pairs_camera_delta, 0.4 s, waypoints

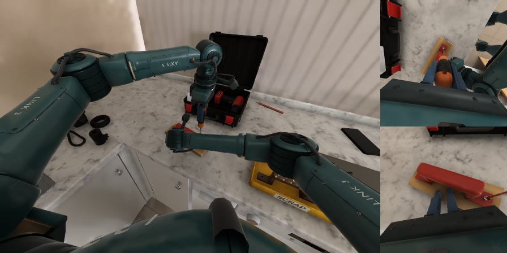R -35 58 648, 5 8 100, 100 7 -5, 14. L 43 -43 513, -2 73 69, -38 63 -68, 32. Base. Head 11 43. Camera 517, 0 -73 -68

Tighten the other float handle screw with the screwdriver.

R: position x=+0 y=+5 z=+4 rotation rx=-0.7 ry=-0.2 rz=+0.2 grip=-1 | L: position x=+2 y=+1 z=-1 rotation rx=+0.0 ry=-41.1 rz=-38.5 grip=-32 | base forward=+0 left=+0 turn_left=+0.0
